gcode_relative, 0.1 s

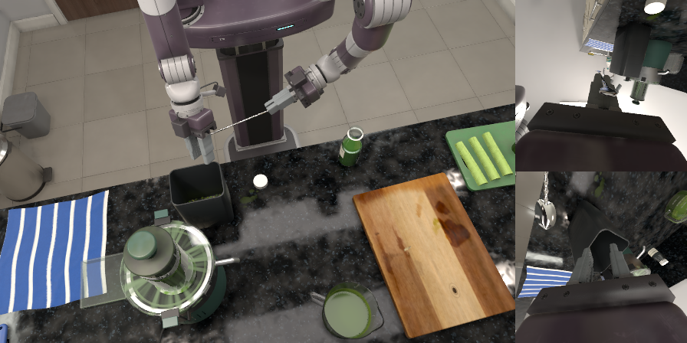R 437 -200 233, 42 -1 -91, 64 71 29, 33. L 308 -5 190, 23 -92 -33, 97 23 2, 3. Camera 910 -104 1006, -46 3 -89, 19 98 -7

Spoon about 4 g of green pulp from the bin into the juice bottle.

T1 G91 G1 X5.1 Y-9.4 Z0.0 A-2.0 B-1.7 C2.0 S33.1
T2 G91 G1 X0.4 Y-0.1 Z-0.1 A0.0 B0.0 C0.0 S0.0
